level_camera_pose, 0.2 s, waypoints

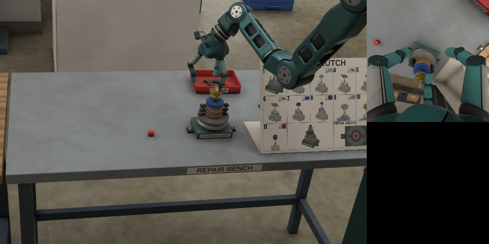R 174 928 1769, 0 100 1, 100 0 9, 82, tips 0 -51 152, 44 25 152, -40 23 152. Base. Camera 1087, 5 53 85, 100 -9 0
R544732692500600501600500509082t500500500i500500500m500500500 B500500500

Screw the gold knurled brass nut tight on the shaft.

R546733690500600500600500509094m485509500
